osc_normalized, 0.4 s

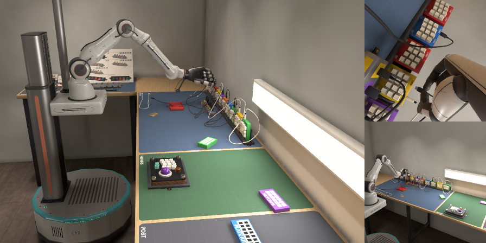R 901 98 143, 79 -57 -20, 58 82 -3, 0, tips 25 53 154, 26 79 156, 9 64 89, -14 61 79, -32 60 72. Base. Camera 420 -1955 659, 12 93 -35, 99 -12 1

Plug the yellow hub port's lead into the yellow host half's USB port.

[0.080, 0.011, -0.001, -0.011, -0.122, 0.085, 1.00, 0.001, 0.044, -0.026, 0.010, -0.046, -0.024, 0.000, 0.000, 0.007, 0.004, -0.005, 0.007, 0.002, -0.006, 0.004, 0.000, 0.000, 0.000]
